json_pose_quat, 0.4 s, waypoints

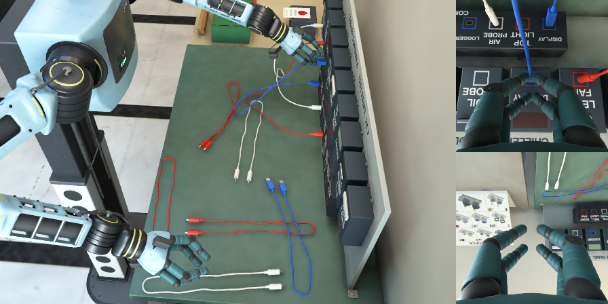R 326 -419 228, 85 0 -53, 0 100 0, 14, tips 19 -15 131, 19 15 131, -19 15 131, -19 -15 131. L 606 329 220, 84 0 -54, 0 100 0, 2, tips 19 6 131, 19 -11 132, -19 -7 130, -19 6 130. Base. Camera 428 -842 1112, -6 64 -76, 100 9 0
{"right": {"position": [0.326, -0.419, 0.228], "rotation": [0.487, 0.001, 0.873, 0.002], "gripper": 0.014, "thumb": [0.019, -0.015, 0.131], "index": [0.019, 0.015, 0.131], "middle": [-0.019, 0.015, 0.131], "ring": [-0.019, -0.015, 0.131]}, "left": {"position": [0.606, 0.329, 0.220], "rotation": [0.478, -0.001, 0.878, -0.002], "gripper": 0.002, "thumb": [0.019, 0.006, 0.131], "index": [0.019, -0.011, 0.132], "middle": [-0.019, -0.007, 0.130], "ring": [-0.019, 0.006, 0.130]}, "base": [0.000, 0.000, 0.000]}

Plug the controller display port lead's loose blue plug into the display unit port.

{"right": {"position": [0.328, -0.419, 0.228], "rotation": [0.485, 0.001, 0.875, 0.003], "thumb": [0.019, -0.016, 0.131]}, "left": {"position": [0.612, 0.330, 0.219], "rotation": [0.484, 0.000, 0.875, 0.002], "gripper": 0.000, "thumb": [0.019, 0.000, 0.129], "index": [0.019, 0.001, 0.127], "middle": [-0.019, 0.000, 0.127], "ring": [-0.019, -0.001, 0.127]}, "base": [0.001, 0.000, -0.001]}
